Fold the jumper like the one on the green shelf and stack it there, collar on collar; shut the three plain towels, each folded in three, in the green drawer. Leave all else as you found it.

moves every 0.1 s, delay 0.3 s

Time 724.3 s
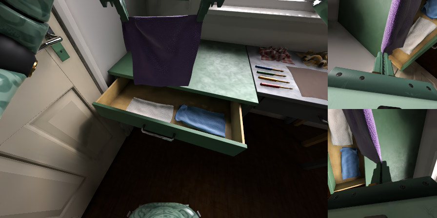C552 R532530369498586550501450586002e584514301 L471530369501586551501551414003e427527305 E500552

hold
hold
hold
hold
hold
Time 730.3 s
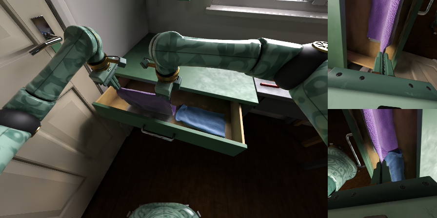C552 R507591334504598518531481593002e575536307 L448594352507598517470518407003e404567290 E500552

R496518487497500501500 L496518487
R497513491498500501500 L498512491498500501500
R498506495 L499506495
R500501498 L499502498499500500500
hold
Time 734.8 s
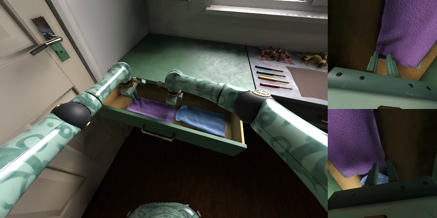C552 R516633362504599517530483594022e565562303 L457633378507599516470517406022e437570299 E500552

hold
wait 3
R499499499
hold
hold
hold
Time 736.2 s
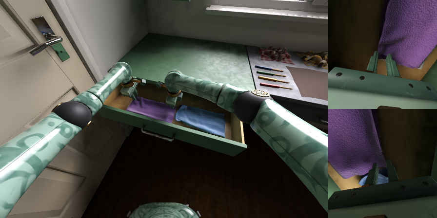C552 R516633362504598519530481593022e565563303 L458633379507598518471519406022e437570300 E500552

R501489503504500499500 L501489504504500498500
R501483501502500499500 L501483502
R500480500 L500480501501500500500
R500479500 L500479499501500500500
R500480499 L500480498
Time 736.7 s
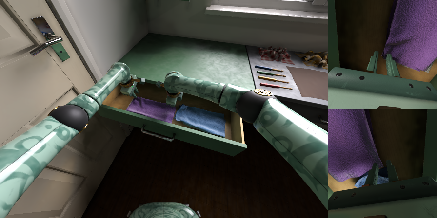C552 R517631365507596528530471591022e567562303 L459631382511596526472528408022e434572298 E500552

R499481497 L499481497
R499481496 L499481496
R498482494 L498481495499500500500
R498481494 L498481494
R498482493499500501500 L497482493
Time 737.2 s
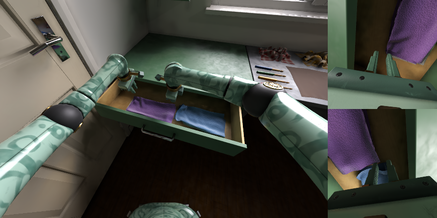C552 R517620364508596528530471591022e569557305 L458620382511596527472529409022e430571298 E500552

R498482492 L497483492499500501500
R498485492 L498486493
R498489494 L499489494
L499494496
R500498499
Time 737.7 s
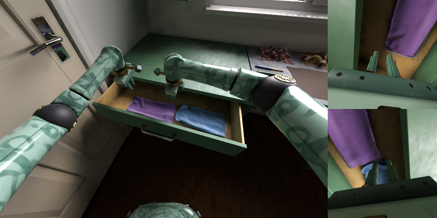C552 R516611361507596528530472591022e572552306 L457611379510596526472528408022e426570298 E500552

hold
hold
B499500499
B496501491
B489503475
B482505458
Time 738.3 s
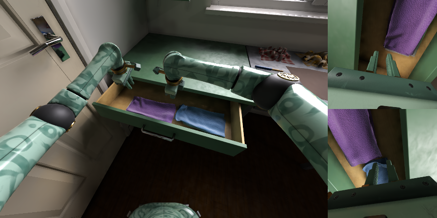C552 R515609360507596527530472591022e573551306 L457609377510596526471528408022e425570297 E500552

R501498498500500500500 B477507444
B475508438
B474509436
B475508441
B479506451
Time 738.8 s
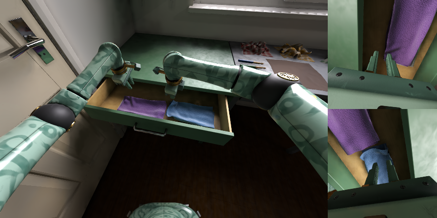C552 R515609360507596527530472591022e573551306 L457609377510596526471528408022e425570298 E500552

B486503466
B494501484
hold
hold
hold
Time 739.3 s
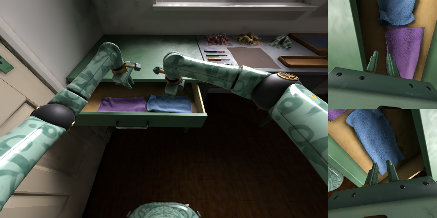C552 R515609360507596527530472591022e573551306 L457609378510596526471528408022e425570298 E500552

hold
hold
R502496498500499500500 L500496492502499500500
R504492497499498500505 L500493484503498500504
R506488495499497500500 L500490475505496499500
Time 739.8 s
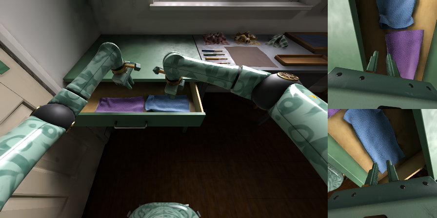C552 R515609360507596527530472591022e573551306 L457609377510596526471528408022e425570298 E500552

R507487494499496500504 L501489469506495499500
R509487494498495499500 L501490465507495499500
R509487495498495499503 L502492465507495499503
R509488495498496500500 L501495465507495499500
R508488494498496500505 L501498465507495498500
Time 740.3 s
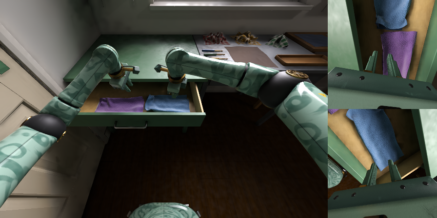C552 R518604358506596526525474593031e578548306 L457605366509593535477536410026e413578289 E500552

R508489494499496500500 L501500463507495498500
R508489495499496500504 L501501461508495499504
R509490495499496500500 L501503461509495499500
R509491495499496500504 L501505461509495499500e488515471
R509492495498496500500 L501507463508496499500
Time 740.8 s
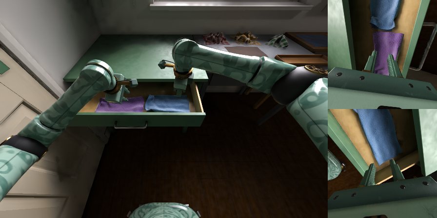C552 R522599355504597523518476595039e582545305 L458603349508588547486548413029e404583279 E500552

R509491495498496500504 L501509466509495499504
R508491495499496500500 L501510471510495499500
R508492495499496500507 L501511476511496500500
R508492495498496500500 L502517481512496500500
R509493495498496500505 L502523485514497500500
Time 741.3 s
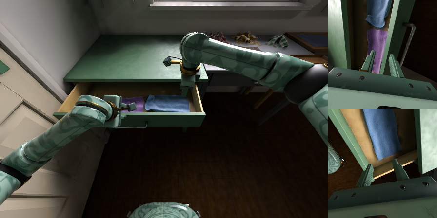C552 R527594353502598521511479597051e588543303 L459606329505578562494562422037e397590264 E500552

R508494495498495500500 L501529488515497500500
R508494495499496500503 L501533490515497500503
R506495496499497500500 L502529493512498500500
R505496497499498500500 L501522495509499500500
L500512498505500500500
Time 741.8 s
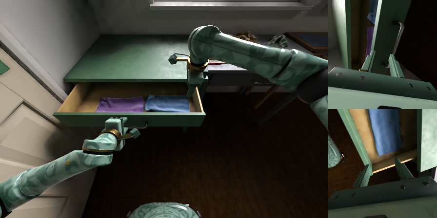C552 R532590351500598519503481598063e593542302 L460617319501561579499579439037e394595248 E500552

hold
hold
hold
hold
hold
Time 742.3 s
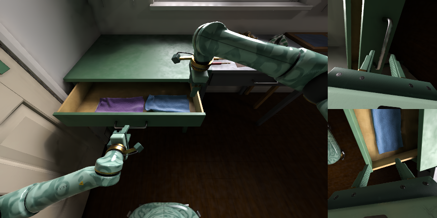C552 R534589350500598518500482598066e595541301 L460627317499550587500587450040e394597242 E500552

hold
hold
R501499499
hold
hold
R500500500
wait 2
L501501503
L501503506500500500497
L500506510
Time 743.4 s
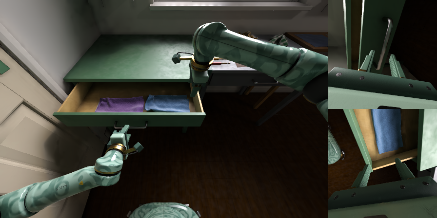C552 R534589350500598517500483598066e595541301 L460627317499550587500587450040e394597242 E500552

L500508513500500500496
L501508515e502499511
L501508515
L501506511
L500504508500501499500
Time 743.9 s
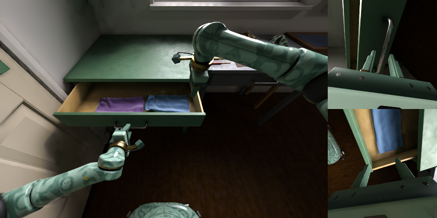C552 R534589350500598517500483598066e595541301 L460629322499550587500587450034e395597244 E500552

L500502504
hold
hold
hold
L500499500500500500466
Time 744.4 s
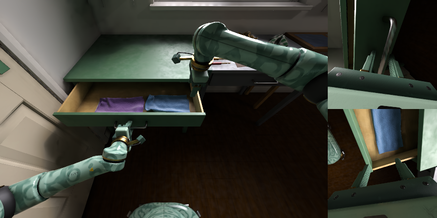C552 R534589350500598517500483598066e595541301 L460633327500550587500587450034e396597248 E500552

hold
hold
hold
L500497500501499500500
hold
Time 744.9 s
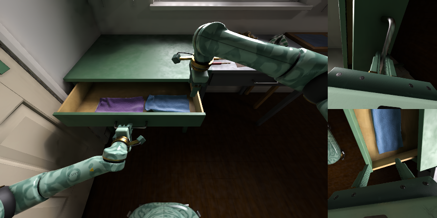C552 R534589350500598517500483598066e595541301 L461633327500551586500586449012e396597248 E500552

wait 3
L500497501
L500497502
L500497505
L500497509
L500497512
L500497514
L500497517
L500497521
L500497524
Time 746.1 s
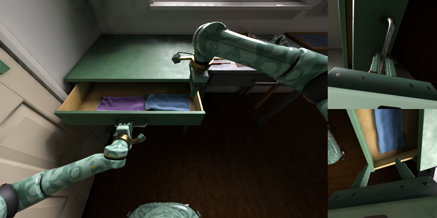C552 R534589350500598517500483598066e595541301 L461633330500550586500586450012e397597250 E500552

L500497526
L500497526
L500497526
L500497526
L500497526501500499500
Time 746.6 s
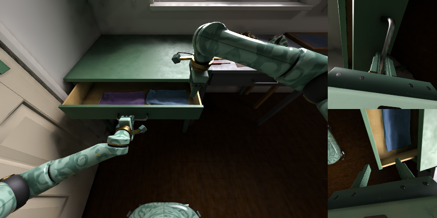C552 R534589350500598518500482598066e595541301 L461633341500550586499586450012e400596256 E500552

L500497525
L500497525
L500497525
L500497525
L500497524
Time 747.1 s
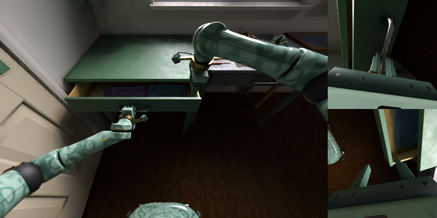C552 R534589350500598517500483598066e595541301 L460633355500550586499586450012e404595264 E500552

L500497525
L500497525500500500500
L500497525
L500497524
L500497522
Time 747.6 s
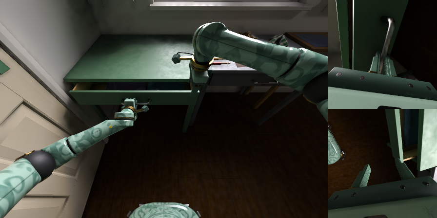C552 R534589350500598518500482598066e595541301 L460633368500550587499587450012e409593272 E500552

L500497520
L500497517
L500497514500499499500
L500497512
L500497510
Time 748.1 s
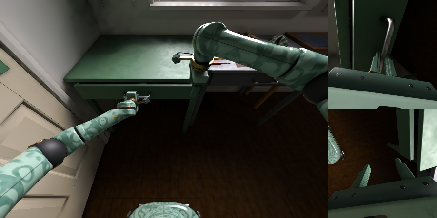C552 R534589350500598517500483598066e595541301 L460633381500550586499586450012e415590280 E500552

hold
L500497501
hold
hold
L500497501
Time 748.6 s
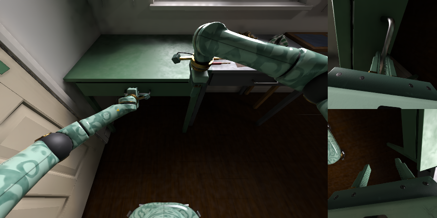C552 R534589350500598517500483598066e595541301 L460633387500551586499586449012e419588283 E500552

L500497503
L500497504
L500497505
L500497505
L500497505
L501497505
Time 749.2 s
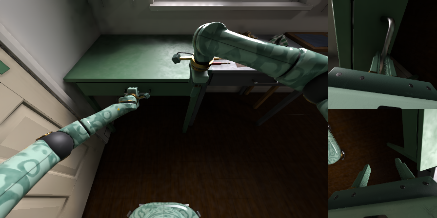C552 R534589350500598517500483598066e595541301 L460633388500551586499586449012e420588284 E500552

L501497505
L500497504
L500497503
L500497503
L501497503
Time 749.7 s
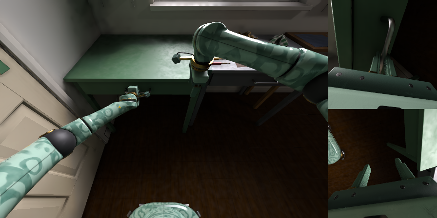C552 R534589350500598517500483598066e595541301 L460633391500551586499586449012e422587285 E500552

L501497503
L500497505
L500499500500500500500
L500498500
hold
L501498500
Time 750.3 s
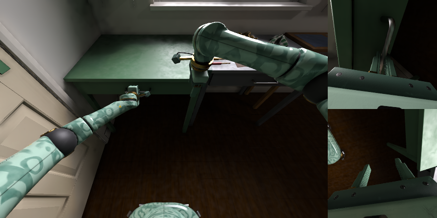C552 R534589350500598518500482598066e595541301 L460633392500551586499586449012e422586286 E500552

hold
hold
L500499499
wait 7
L500499499500500500521
hold
hold
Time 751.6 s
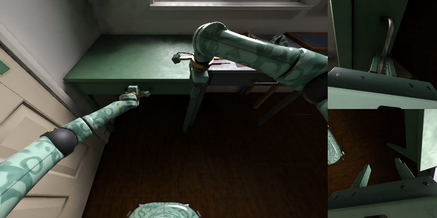C552 R534589350500598517500483598066e595541301 L460633392500551586499586449012e422586286 E500552

hold
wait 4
R500499499500500500503 L500494493501499499500
R500499499500500500509 L500488485501499499510
L500484475
R500499500500500500509 L500481469499500500529
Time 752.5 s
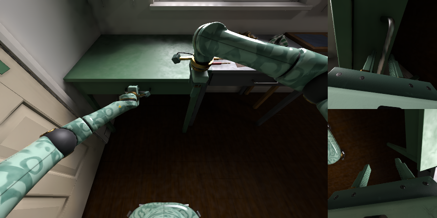C552 R534589350500598517500483598066e595541301 L460633392500551586499586449033e422586286 E500552

L500481466497499500500
R500499499500500500508 L500481465495500500516
L500481466492500500500
R500499499500500500508 L501480466490500500511e485495495
L503478467489500500500e489493499
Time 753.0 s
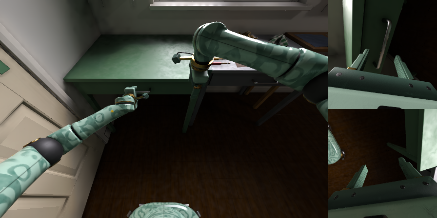C552 R534589350500599517500483599084e595541301 L460625378499552585501585448067e412589279 E500552

R500499500501500500507 L504477468487500500511
L506475469486500500500
R500500499500500500503 L507474471487500500505
L506478477490500500500
L504484484492500500500
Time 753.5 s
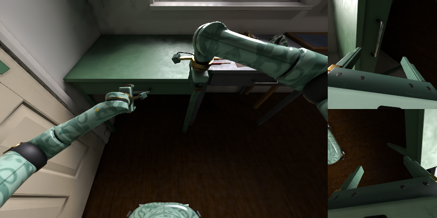C552 R534589350500598518500482598107e595541301 L462613359500569573501573431105e405586276 E500552

L503491492
L502496497498500501500
hold
hold
E501498
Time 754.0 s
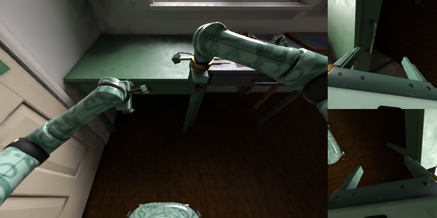C552 R534589350500598517500483598110e595541301 L464604350500578563501563422110e407585279 E500552

E506481
E516452
E526421
E533402
E532404
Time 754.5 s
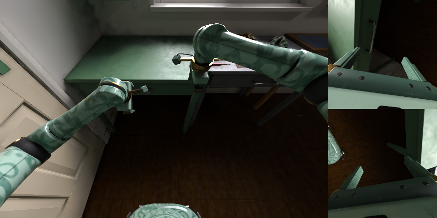C551 R535589349500598517500483598110e595541300 L465605350500578562500562422110e407585280 E500551

E524427
hold
hold
hold
hold
